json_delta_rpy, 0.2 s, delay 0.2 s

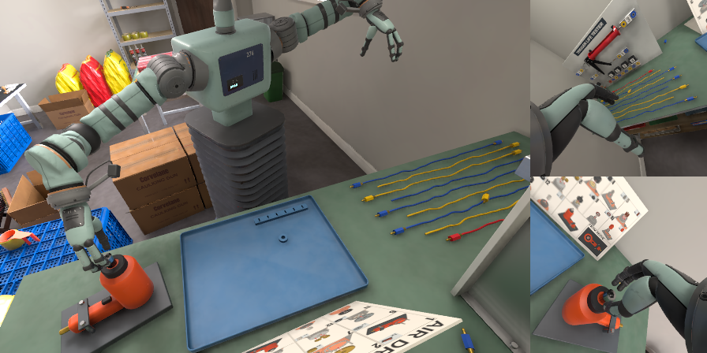R 379 -612 191, 0 0 -100, 91 -42 0, 30, tips 13 17 105, 20 60 105, 5 61 105. L 455 233 362, 0 0 -100, -100 0 0, 81, tips 13 10 103, 18 -89 104, 3 -90 105. Base. Camera 846 -544 609, -61 47 -64, 67 73 -10

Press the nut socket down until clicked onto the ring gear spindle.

{"right": {"position": {"x": 0.0, "y": 0.0, "z": -5.3}, "grip": 0.32, "index": {"index_x": 0.0, "index_y": 1.3, "index_z": 0.0}, "middle": {"middle_x": 0.0, "middle_y": 0.4, "middle_z": 1.0}}}
